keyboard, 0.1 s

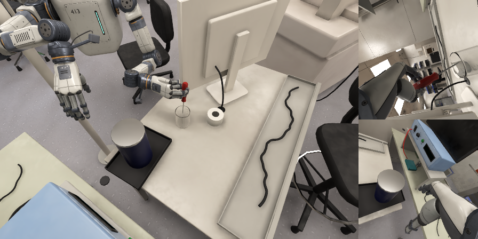R -326 470 414, 0 100 0, 20 0 -98, 96, tips 15 -12 123, 21 106 124, 4 106 125, -13 107 122, -28 104 102. L 5 569 563, 88 28 39, -45 20 87, 17, tips 15 -32 124, 23 -63 125, 6 -63 125, -10 -43 56, -22 -42 51. Camera 779, -2 81 58, 100 3 0

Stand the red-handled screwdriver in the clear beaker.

L> f17 s1 x15
